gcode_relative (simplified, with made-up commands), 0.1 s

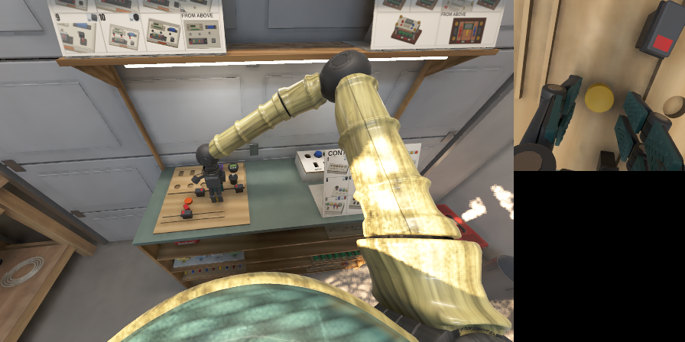R 655 79 890, 0 0 -100, 100 -7 0, 51. Base. Head -10 44. Camera 131 -14 1520, 71 -12 -69, -17 -98 0

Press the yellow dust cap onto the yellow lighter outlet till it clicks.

G91 G1 X0.4 Y0.7 Z-4.7
